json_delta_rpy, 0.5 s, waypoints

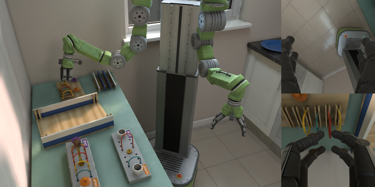R 279 -638 156, 22 -18 -96, 69 72 2, 13, tips 18 -14 146, 18 14 147, -18 14 147, -18 -14 146. L 371 377 127, 0 0 -100, 0 -100 0, 126, tips 18 74 147, 18 -74 147, -18 -74 147, -18 74 147. Base. Camera 1428 335 974, -78 -31 -55, -36 93 -1

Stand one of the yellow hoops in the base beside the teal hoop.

{"right": {"position": {"x": -42.7, "y": -47.9, "z": -34.4}, "rotation": {"roll": -0.6, "pitch": 0.9, "yaw": -0.1}, "thumb": {"thumb_x": 0.0, "thumb_y": 0.7, "thumb_z": 0.0}, "index": {"index_x": 0.0, "index_y": -0.4, "index_z": 0.0}, "middle": {"middle_x": 0.0, "middle_y": 0.1, "middle_z": 0.0}, "ring": {"ring_x": 0.0, "ring_y": -0.1, "ring_z": 0.0}}, "left": {"position": {"x": -0.1, "y": -0.4, "z": 0.2}}, "base": {"forward": -0.2, "left": 0.0, "turn_left": 0.0}}
